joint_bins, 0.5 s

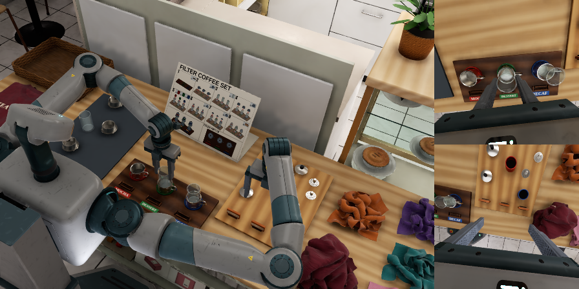R joints 106 85 -88 116 -81 105 -148, 428 -522 236, 0 0 -100, 0 -100 0, 128. L joints 100 2 -102 108 95 -77 105, 448 -103 113, 0 0 -100, 1 -100 0, 51. Torso joints 649. Base. Camera -382 -718 1381, 61 29 -73, 46 -89 3

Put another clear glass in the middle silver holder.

128 128 128 128 128 128 128 255 124 127 125 127 123 130 129 132 128 128 128 128
